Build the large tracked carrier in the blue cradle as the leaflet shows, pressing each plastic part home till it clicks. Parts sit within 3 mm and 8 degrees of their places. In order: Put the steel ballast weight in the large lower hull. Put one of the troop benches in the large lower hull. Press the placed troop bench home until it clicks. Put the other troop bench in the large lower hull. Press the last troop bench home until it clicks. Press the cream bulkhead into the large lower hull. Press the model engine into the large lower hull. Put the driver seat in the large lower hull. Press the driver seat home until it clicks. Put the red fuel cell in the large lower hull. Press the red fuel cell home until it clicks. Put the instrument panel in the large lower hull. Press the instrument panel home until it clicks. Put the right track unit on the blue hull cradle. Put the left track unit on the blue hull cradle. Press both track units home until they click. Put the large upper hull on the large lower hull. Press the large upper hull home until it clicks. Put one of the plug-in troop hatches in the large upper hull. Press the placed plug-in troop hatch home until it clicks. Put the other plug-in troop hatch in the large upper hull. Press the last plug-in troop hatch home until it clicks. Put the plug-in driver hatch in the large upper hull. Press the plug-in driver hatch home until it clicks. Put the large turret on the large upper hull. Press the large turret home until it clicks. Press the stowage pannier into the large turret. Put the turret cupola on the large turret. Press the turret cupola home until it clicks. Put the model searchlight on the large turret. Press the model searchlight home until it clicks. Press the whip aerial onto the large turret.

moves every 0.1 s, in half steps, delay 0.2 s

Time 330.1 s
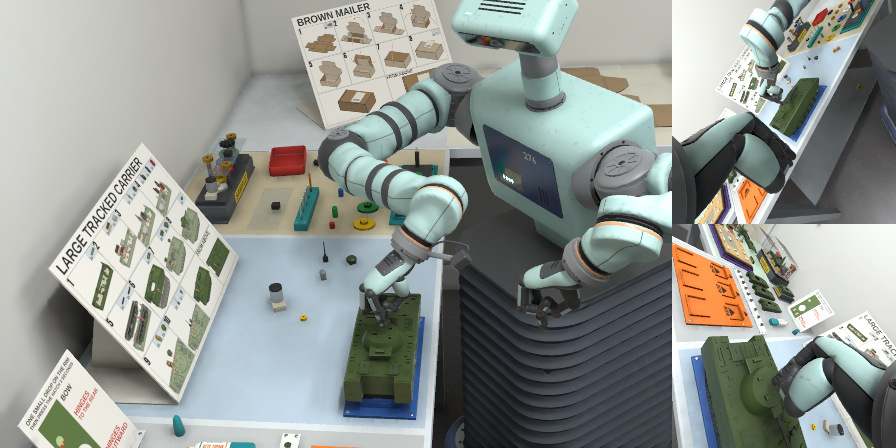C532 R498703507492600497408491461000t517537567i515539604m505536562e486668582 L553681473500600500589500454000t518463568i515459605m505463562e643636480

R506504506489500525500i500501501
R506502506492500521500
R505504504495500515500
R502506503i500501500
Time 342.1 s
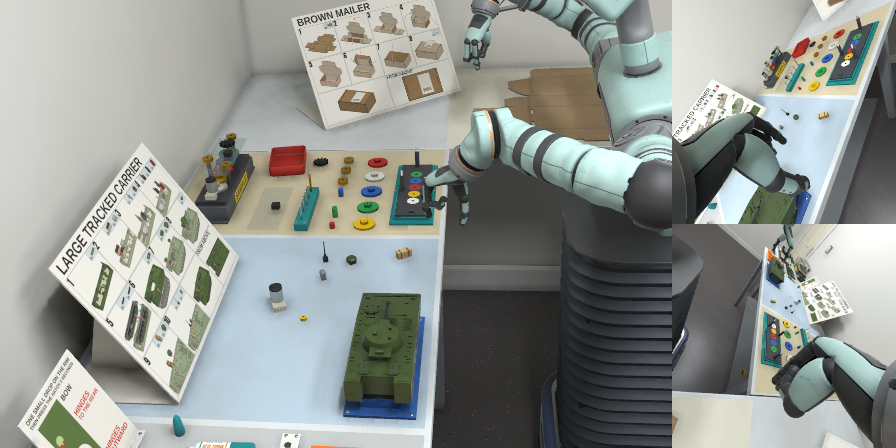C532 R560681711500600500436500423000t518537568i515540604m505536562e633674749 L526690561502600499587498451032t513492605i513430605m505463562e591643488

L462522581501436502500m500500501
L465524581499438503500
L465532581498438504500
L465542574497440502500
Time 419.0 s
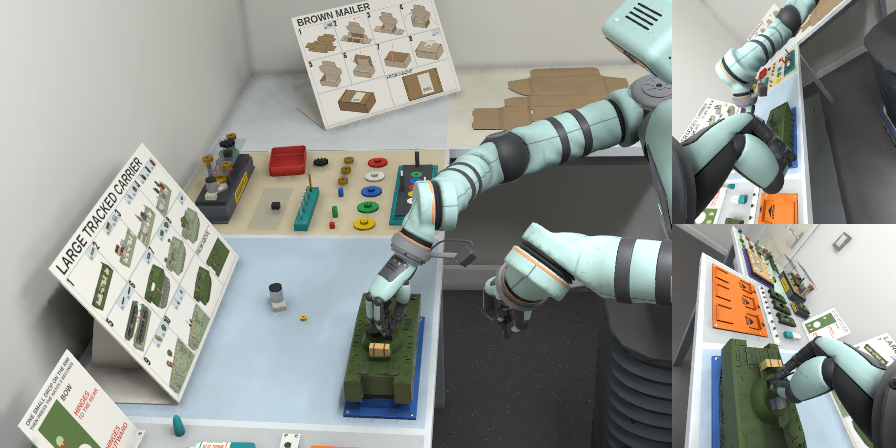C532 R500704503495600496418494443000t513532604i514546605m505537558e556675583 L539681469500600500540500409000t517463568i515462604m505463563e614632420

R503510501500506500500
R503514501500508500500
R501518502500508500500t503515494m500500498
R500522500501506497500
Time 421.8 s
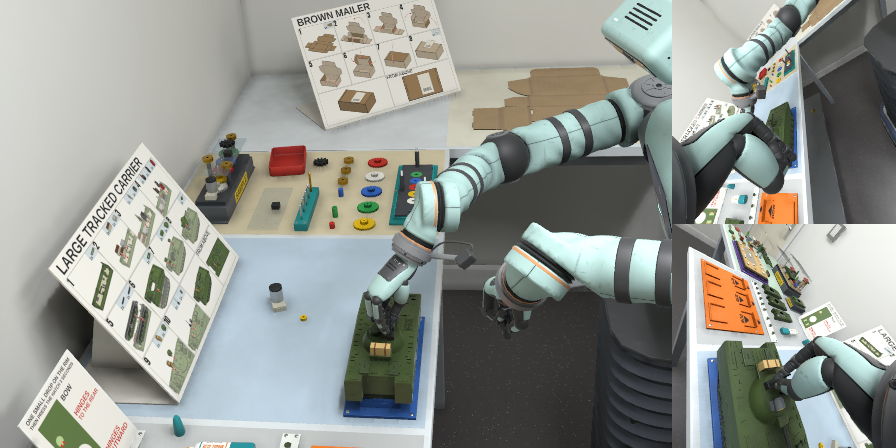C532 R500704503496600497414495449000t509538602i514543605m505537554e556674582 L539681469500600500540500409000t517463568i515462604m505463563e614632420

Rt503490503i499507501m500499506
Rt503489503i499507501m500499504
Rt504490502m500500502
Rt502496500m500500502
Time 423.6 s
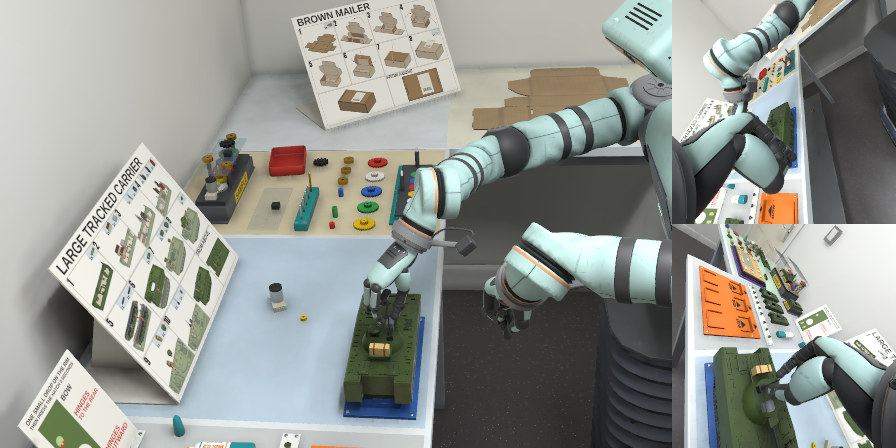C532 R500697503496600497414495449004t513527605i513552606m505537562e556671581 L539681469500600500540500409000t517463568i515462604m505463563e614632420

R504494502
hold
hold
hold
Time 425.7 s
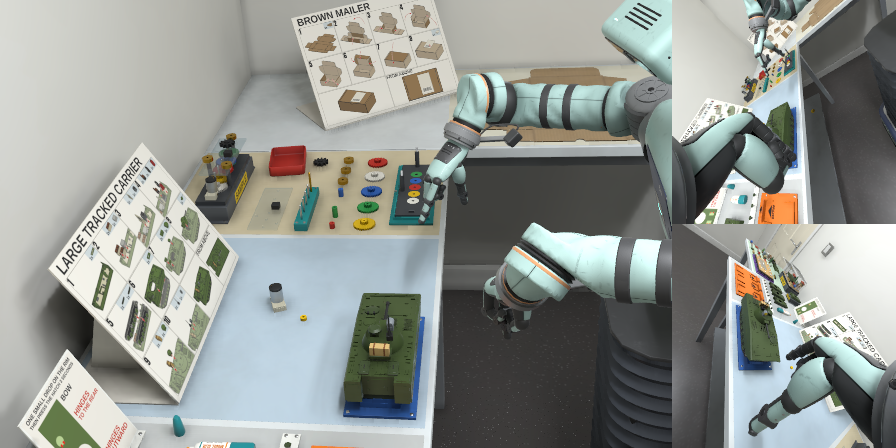C532 R527686561496600497422495438061t513489603i513589604m505537562e564675642 L539681469500600500540500409000t517463568i515462604m505463563e614632420

R545492596501494497500
R544492595503492498500
R544492595503492498500e584500564
R544492595501494497500e592502557
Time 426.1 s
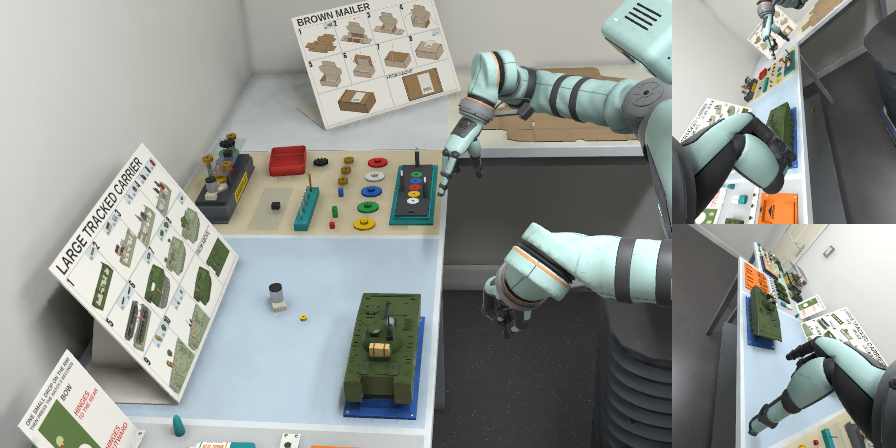C532 R538685584498600498425497434061t513489603i513589604m505537562e579675660 L539681469500600500540500409000t517463568i515462604m505463563e614632420

R545492596501494497500e598498551
R545490596502492499500e603492544
R545492596502492499500e598498532
R546492594502494496500e594504525
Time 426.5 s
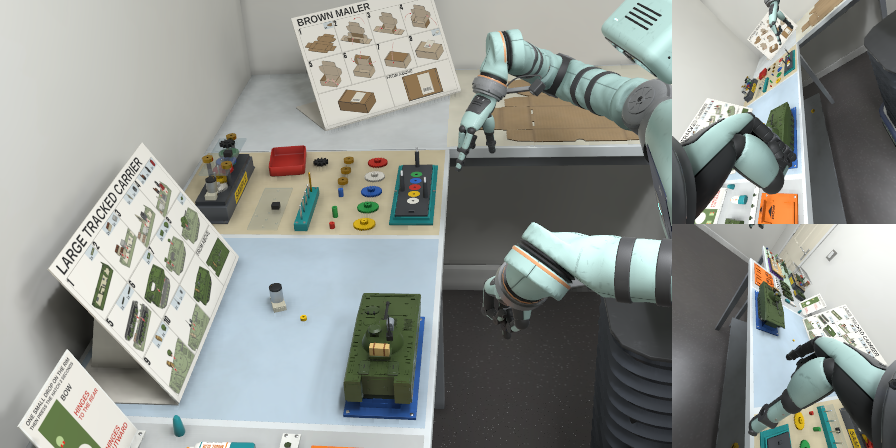C532 R547684605498600498429497430061t513489603i513589604m505537562e599675673 L539681469500600500540500409000t517463568i515462604m505463563e614632420

R545494592502494496500e578514514
R541492589502494499500e564520506
R539492581502494499500e553522503
R534494568e540518502
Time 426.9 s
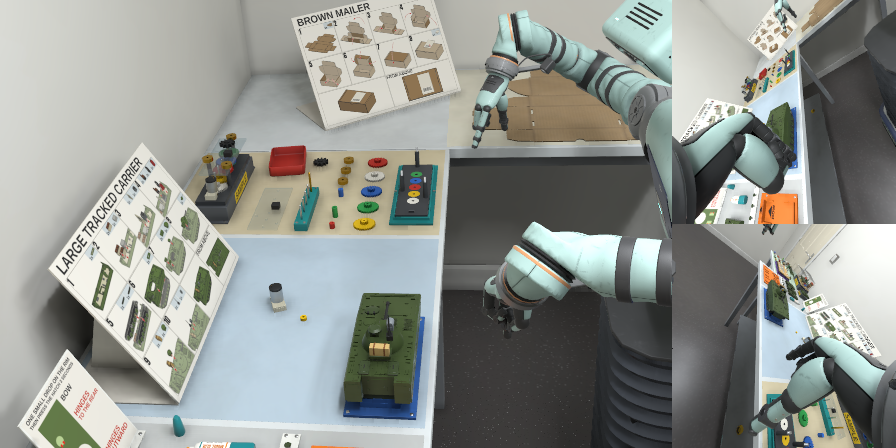C532 R556682625499600499432498427061t513489603i513589604m505537562e620677679 L539681469500600500540500409000t517463568i515462604m505463563e614632420

R526494556503496498500
R520494542
R515496529502498499500
R510498517
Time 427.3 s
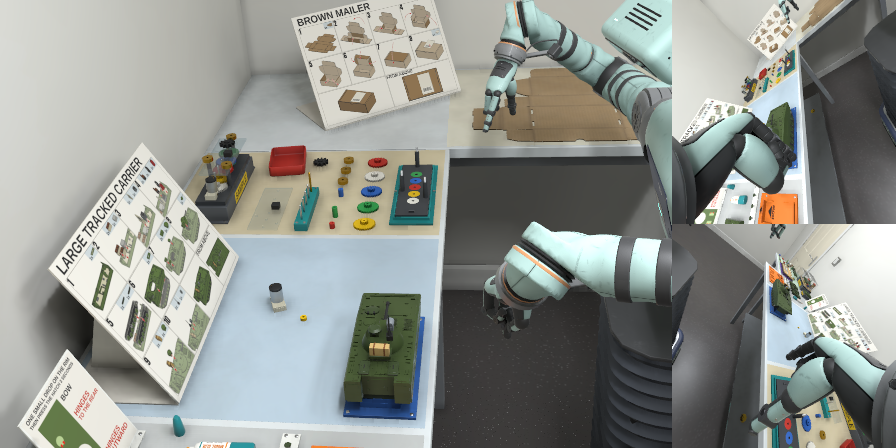C532 R563682639499600499435499424061t513489603i513589604m505537562e630681679 L539681469500600500540500409000t517463568i515462604m505463563e614633420

R508496509
hold
hold
hold
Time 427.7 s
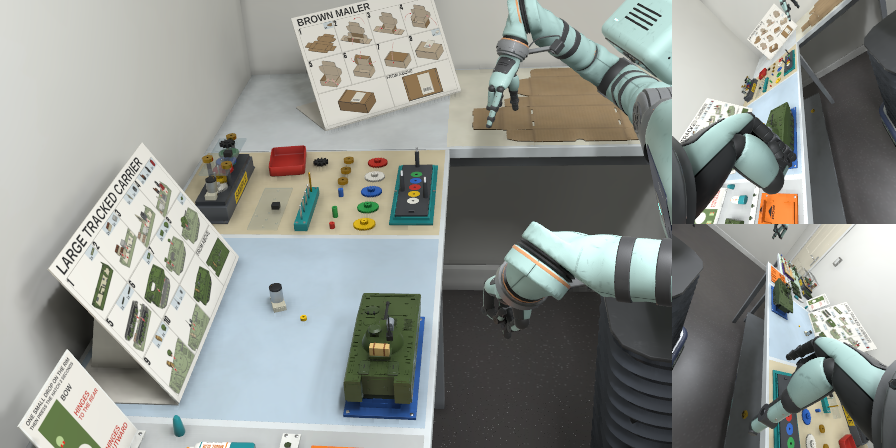C532 R564681642499600500435499424061t513489603i513589604m505537562e632682679 L539681469500600500540500409000t517463568i515462604m505463563e614633420

hold
hold
R502498499
hold
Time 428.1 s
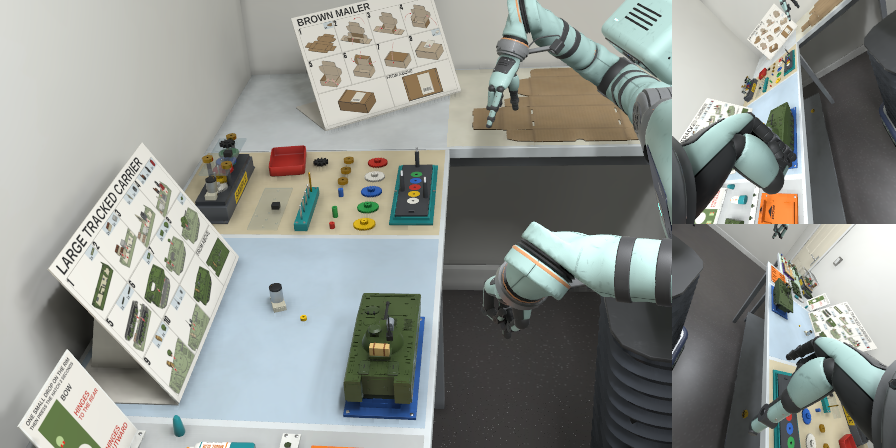C532 R565681642500600500435500424061t513489603i513589604m505537562e633682679 L539681469500600500540500409000t517463568i515462604m505463563e614633420

R502498499
hold
hold
hold
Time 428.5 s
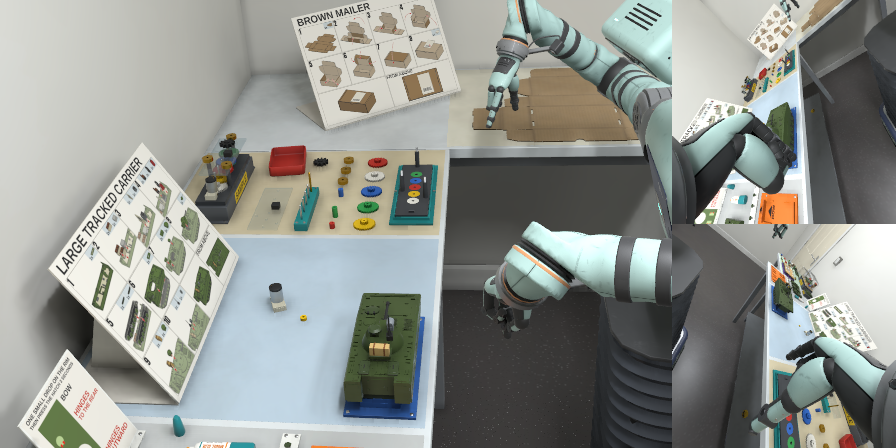C532 R564681642500600500435500424061t513489603i513589604m505537562e632682679 L539681469500600500540500409000t517463568i515462604m505463563e614633420

done
